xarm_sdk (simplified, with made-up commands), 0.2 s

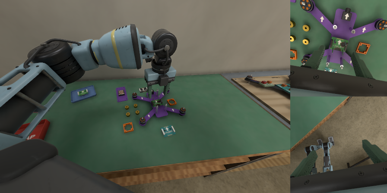R 365 -339 206, 0 0 -100, 0 -100 0, 110. L 547 80 83, 0 -1 -100, 58 -82 0, 65. Base. Head 19 44. Camera 218 27 379, 68 24 -69, 33 -95 0
right.set_servo_cartesian([365.3, -339.1, 205.8, 180.0, 0.0, 0.0])
right.set_gripper_position(850)
left.set_servo_cartesian([547.3, 79.8, 83.4, 179.7, 0.4, 35.3])
left.set_gripper_position(501)
base.move(0.0, 0.0, 0.0)
head.move(19.0, 43.6)

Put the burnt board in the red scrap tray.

right.set_servo_cartesian([365.4, -339.0, 205.8, 180.0, 0.0, 0.0])
left.set_servo_cartesian([547.8, 79.9, 60.4, 179.8, 0.4, 35.3])
base.move(-0.1, 0.0, 0.0)
